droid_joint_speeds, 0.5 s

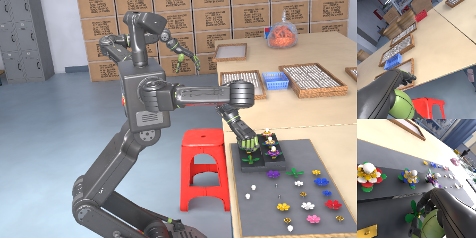R joints 94 32 -117 121 -119 99 -28, 403 -186 35, 0 0 -100, 51 -86 0, 4, tips 18 32 107, 19 59 110, 7 43 69, -10 41 61, -21 40 56. L joints 60 121 -49 124 104 -57 11, 314 456 253, 0 0 -100, -100 0 0, 96, tips 15 12 123, 21 -106 124, 4 -106 125, -13 -107 122, -28 -104 102. Torso joints 347. Base. Camera -154 -1725 815, 17 92 -35, 97 -21 -9

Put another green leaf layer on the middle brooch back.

[0.00, 0.00, 0.00, 0.00, 0.00, 0.00, 0.00, 0.88, -0.002, -0.016, 0.003, -0.005, 0.028, 0.002, 0.000, 0.000, 0.006, 0.000, 0.000, 0.004, -0.001, 0.000, 0.003, 0.00, 0.00, 0.00, 0.00, 0.00, 0.00, 0.00, 0.00, 0.000, 0.000, 0.000, 0.000, 0.000, 0.000, 0.000, 0.000, 0.000, 0.000, 0.000, 0.000, 0.000, 0.000, 0.000, 0.000, 0.000, 0.000, 0.000]
